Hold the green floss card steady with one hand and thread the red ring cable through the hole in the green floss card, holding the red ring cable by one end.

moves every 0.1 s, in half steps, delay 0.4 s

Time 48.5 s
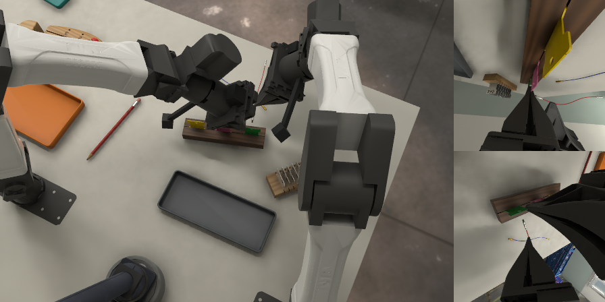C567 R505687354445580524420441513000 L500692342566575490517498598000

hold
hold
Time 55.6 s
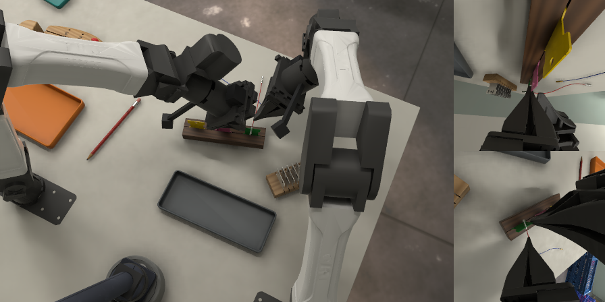C567 R505691348441580506426443535000 L500692342566575490517498598000

R488496482496490502500
R487496475496488500500
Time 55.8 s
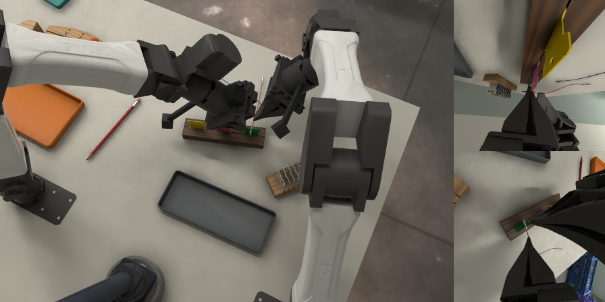C567 R505691348441580506426443535000 L500692342566575490517498598000

R489496474496486502500
R488496473496486502500
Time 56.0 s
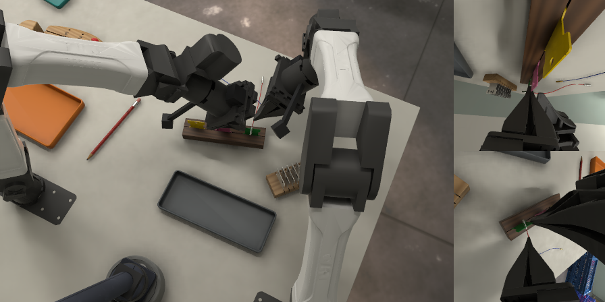C567 R505691348441580506426443535000 L500692342566575490517498598000

R488494473496486500500
R489494472496486500500
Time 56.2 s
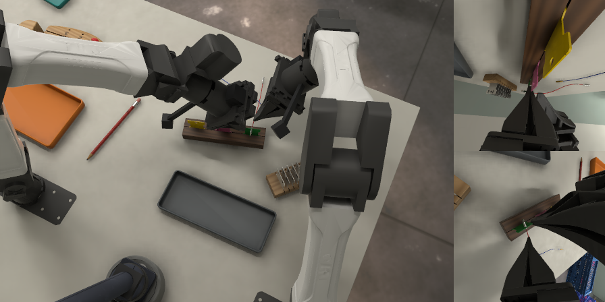C567 R504691347441580505425443534000 L500692342566575490517498598000

R490494473496486500500
R492494477
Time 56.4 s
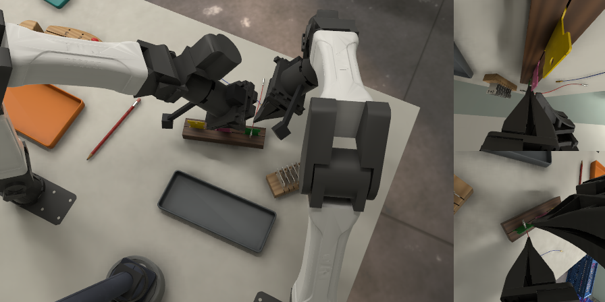C567 R504691346440580503424443532000 L500692342566575490517498598000

hold
hold
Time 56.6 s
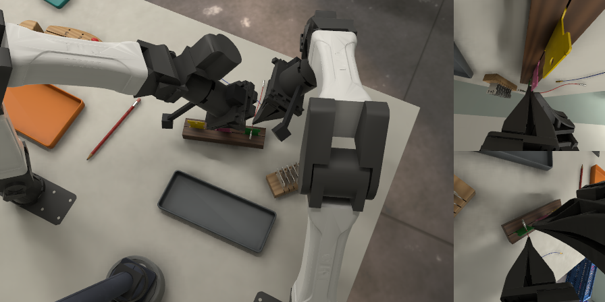C567 R503691345440580501424443530000 L500692342566575490517498598000

hold
R497496490498496501500
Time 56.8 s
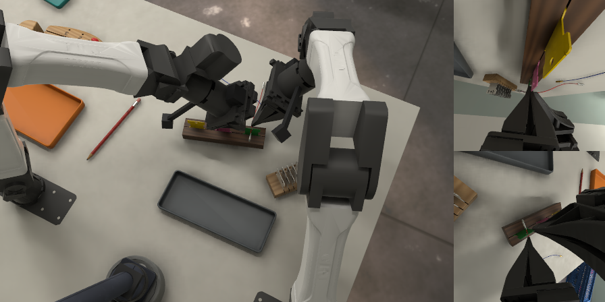C567 R503691343440580500423443529000 L500692342566575490517498598000

hold
R500498496503496501500
